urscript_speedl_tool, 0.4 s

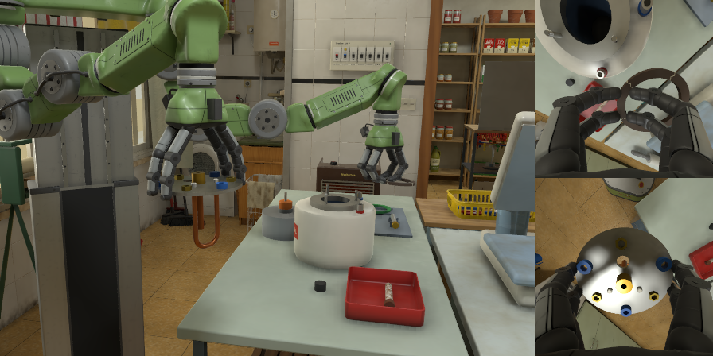R -107 173 750, 0 100 -1, 72 1 70, 126, tips 19 -71 147, 18 71 147, -18 72 146, -18 -71 147. L 296 273 1211, 0 100 -1, 90 1 44, 9, tips 19 14 131, 18 -11 131, -18 -12 130, -18 11 131. Base. Camera 503, 0 21 98, 100 -1 0

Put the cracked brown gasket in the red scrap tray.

speedl(in_tool([-0.013, -0.017, 0.007, -0.02, 0.01, 0.00]), a=5) # right
rq_move(29) # right
set_thumb([0.000, 0.000, 0.000]) # right
set_index([0.000, 0.000, 0.000]) # right
set_middle([0.000, 0.000, 0.000]) # right
set_ring([0.000, 0.000, 0.000]) # right
speedl(in_tool([-0.015, -0.012, -0.003, -0.01, 0.02, 0.00]), a=5) # left
rq_move(255) # left
set_thumb([0.000, 0.000, 0.000]) # left
set_index([0.000, 0.003, 0.000]) # left
set_middle([0.000, 0.000, 0.000]) # left
set_ring([0.000, 0.000, 0.000]) # left
set_base([0.133, -0.100, -0.406])
